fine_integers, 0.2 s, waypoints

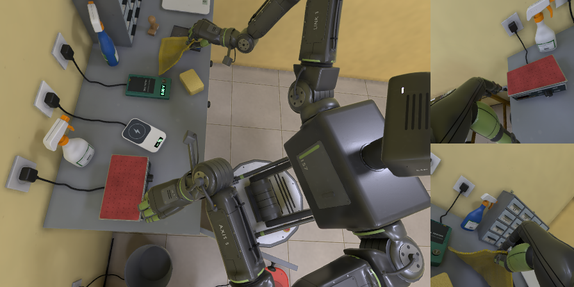R 283 -604 147, 45 -36 -82, 62 -53 58, 0, tips 15 38 126, 16 52 126, 6 44 64, -9 41 57, -21 41 51. L 498 -78 201, 0 0 -100, -100 0 0, 96, tips 15 12 123, 21 -106 124, 4 -106 125, -13 -107 122, -28 -104 102. Camera 471 17 861, -21 -29 -93, -94 31 11
28346,-60359,14710,23262,10838,3624,0,1502,3798,12556,1642,5234,12586,615,4391,6379,-945,4110,5684,-2144,4095,5145,49826,-7766,20079,22216,-22208,-40,9600,1510,1197,12310,2109,-10567,12423,397,-10621,12529,-1254,-10688,12155,-2815,-10441,10220

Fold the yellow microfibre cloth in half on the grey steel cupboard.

28583,-60814,15360,23334,10985,3599,0,1649,5467,11987,1901,3723,12057,615,4490,6251,-1048,4200,5616,-2137,4174,5091,49822,-7791,20079,22211,-22211,-22,9600,1510,1197,12310,2109,-10567,12423,397,-10621,12529,-1254,-10688,12155,-2815,-10441,10220
